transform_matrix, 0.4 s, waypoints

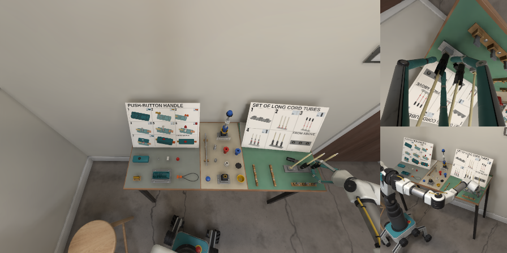R 682 -550 62, 60 26 -76, -39 92 0, 43, tips 0 -28 200, 24 14 200, -24 14 199. Base. Camera 144 10 1012, 51 17 -84, 32 -95 -1
matrix: -0.699 -0.393 0.597 0.682 -0.298 0.920 0.256 -0.550 -0.650 0.001 -0.760 0.062; gripper: 0.043; thumb: 0.000 -0.028 0.200; index: 0.024 0.014 0.200; middle: -0.024 0.014 0.199
base: 0.000 0.000 0.000

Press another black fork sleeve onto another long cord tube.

matrix: -0.694 -0.421 0.584 0.682 -0.324 0.907 0.269 -0.549 -0.643 -0.002 -0.766 0.063; gripper: 0.037; thumb: 0.000 -0.023 0.200; index: 0.020 0.011 0.200; middle: -0.020 0.012 0.200
